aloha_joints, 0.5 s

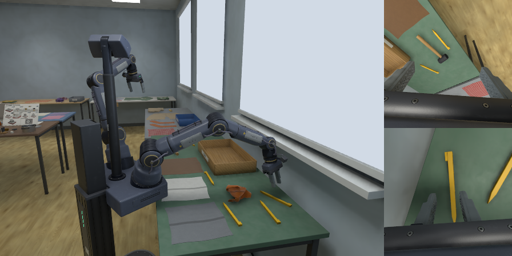R joints 31 54 1 50 -32 55 -103, 580 -583 99, 11 -26 -96, -99 9 -14, 38. L joints 16 -5 7 65 -21 99 -1, 363 419 530, 26 8 -96, -30 95 0, 110. Torso joints 594. Base. Camera -511 -1096 688, 66 71 -25, 73 -68 0
[0.283, -0.081, 0.127, 1.133, -0.362, 1.725, -0.024, 1.00, 0.548, 0.934, 0.011, 0.868, -0.561, 0.966, -1.793, 0.35, 0.594, 0.000, 0.000, 0.000]

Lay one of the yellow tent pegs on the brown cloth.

[0.284, -0.082, 0.126, 1.133, -0.362, 1.725, -0.025, 1.00, 0.552, 1.054, -0.013, 0.824, -0.576, 0.910, -1.753, 0.27, 0.594, 0.000, 0.000, 0.000]
